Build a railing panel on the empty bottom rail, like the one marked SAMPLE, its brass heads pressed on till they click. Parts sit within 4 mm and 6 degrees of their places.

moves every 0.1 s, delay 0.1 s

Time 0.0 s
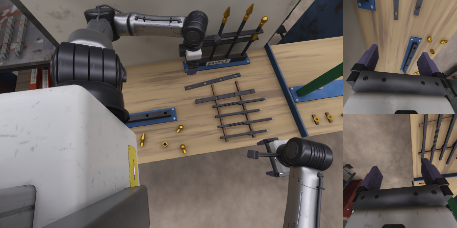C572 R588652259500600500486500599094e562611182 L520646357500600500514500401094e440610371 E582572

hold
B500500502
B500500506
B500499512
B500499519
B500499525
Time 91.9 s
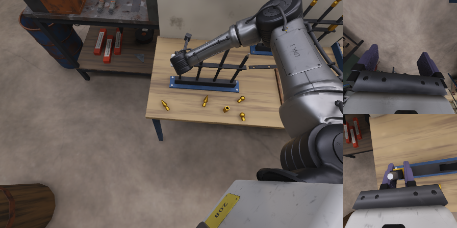C569 R514662389506571571600500492020e575578350 L394647181500600500571500571094e431611109 E455569

R500501500
hold
R500500499
R499495495
R499489489
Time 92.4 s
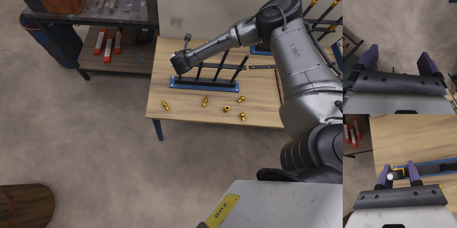C569 R514662389506571571600500492046e575578349 L394647181500600500571500571094e431611109 E455569

R499479480
R501474471500502500500
R512481466500508499500
R524493465501514498500
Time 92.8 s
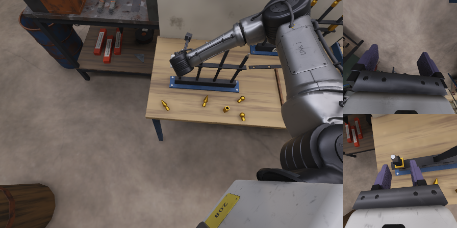C569 R513654381506571571600501491046e578575349 L394647181500600500571500571094e431611109 E455569

R533505468501517498500
R538513471500518499500e509508497
R542519475500519499500e510509497
R543522478500519499500
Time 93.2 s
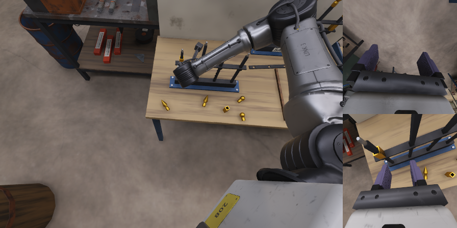C569 R528656366525570567594499466046e583578348 L394647181500600500571500571094e431611109 E455569

R545526480500519498500
R546526482499519499500
R547527484499519499500
R546527485500519500500
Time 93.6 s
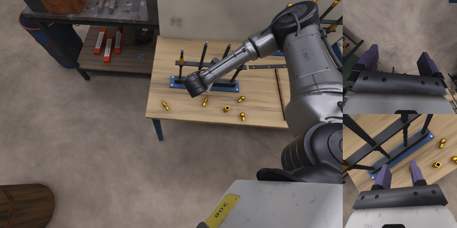C569 R544664359541569559583498445046e588582346 L394647181500600500571500571094e431611109 E455569

R545527483500519500500
R544527482500519500500e512508494
R542525480500518500500e511507494
R538524479500518501500e511507494
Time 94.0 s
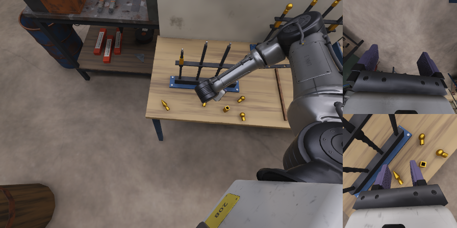C569 R565677351557569544563498422046e596587343 L394647181500600500571500571094e431611109 E455569

R534523477500517502500
R528521479501515502500
R519518484501511501500
R510515490500506501500
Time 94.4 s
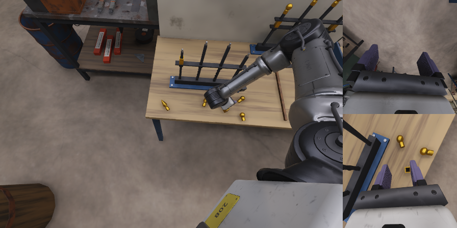C569 R579686343564570531543500410046e599591341 L394647181500600500571500571094e431611109 E455569

R504508496
hold
R500500500
hold
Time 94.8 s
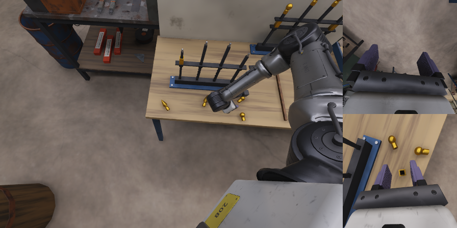C569 R581689341565571528540500408046e599592340 L394647181500600500571500571094e431611109 E455569

R500501500
R500506500
R500514500
R499525500
R499533500
